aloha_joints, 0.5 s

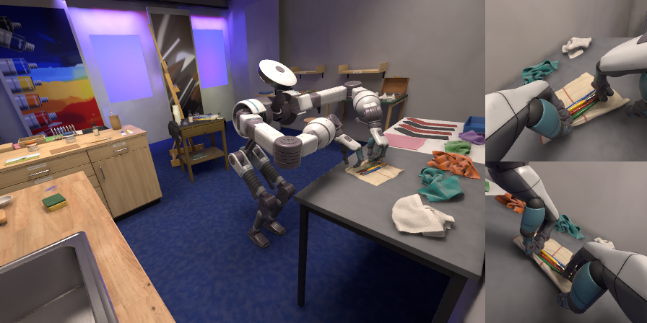R joints 121 25 -89 128 45 -99 105, 617 91 847, 7 8 -99, 99 -8 7, 35, tips 21 30 153, 30 86 154, 6 85 154. L joints 146 64 -115 121 82 -50 41, 674 209 850, -16 -10 -98, -92 38 11, 0, tips 20 -49 154, 30 -65 156, 6 -63 154. Torso joints 280. Base. Camera 1107 -1068 1407, -72 57 -41, 65 76 -8
[2.555, 1.118, -2.013, 2.107, 1.424, -0.866, 0.707, 0.00, 0.020, -0.049, 0.154, 0.030, -0.065, 0.156, 0.006, -0.063, 0.154, 2.107, 0.429, -1.551, 2.226, 0.780, -1.726, 1.828, 0.29, 0.021, 0.030, 0.153, 0.030, 0.086, 0.154, 0.006, 0.085, 0.154, 0.280, 0.000, 0.000, 0.000]

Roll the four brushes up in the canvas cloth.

[2.555, 1.118, -2.013, 2.107, 1.424, -0.867, 0.708, 0.00, 0.022, -0.059, 0.151, 0.029, -0.055, 0.152, 0.006, -0.061, 0.154, 2.109, 0.421, -1.572, 2.245, 0.729, -1.748, 1.846, 0.29, 0.021, 0.030, 0.153, 0.031, 0.085, 0.155, 0.006, 0.085, 0.154, 0.280, 0.000, 0.000, 0.000]
